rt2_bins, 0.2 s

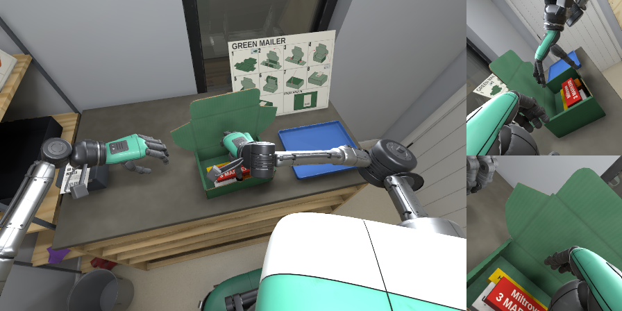R 493 17 131, 15 0 -99, 98 14 15, 96, tips 15 -12 123, 21 105 125, 4 106 125, -12 107 121, -28 104 102. L 515 236 152, 6 -34 -94, -17 92 -35, 43, tips 15 -18 124, 21 -76 125, 4 -76 125, -12 -76 121, -27 -78 110. Base. Camera 157 109 679, 53 -15 -84, -27 -96 1

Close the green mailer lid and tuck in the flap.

0 128 128 128 128 128 128 0 128 128 128 128 128 128 128 128 128 128 128 128 128 128 128 128 128 128 128 128 128 140 128 128 128 128 128 128 128 128 128 128 128 128 128 128 128 129 141 124
